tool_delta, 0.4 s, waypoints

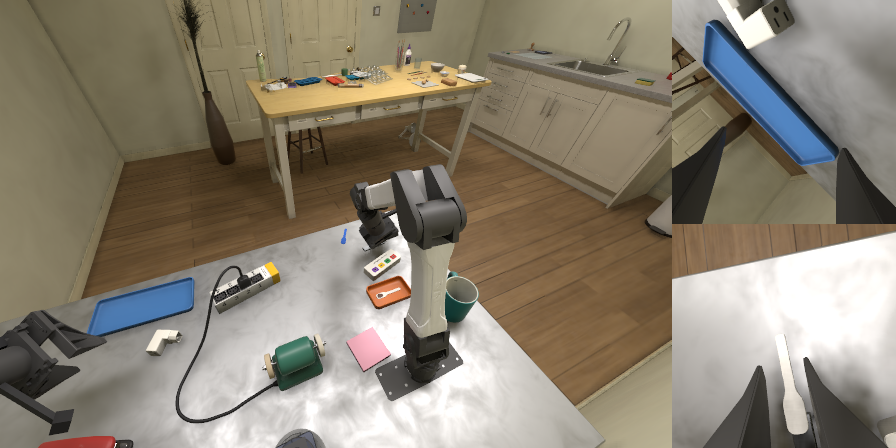R 190 614 642, 36 88 32, 45 14 -88, 27. L -489 547 216, 3 69 72, -68 54 -50, 75. Camera 652, 0 67 74, 100 0 0

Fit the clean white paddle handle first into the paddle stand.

R492497515503500499492
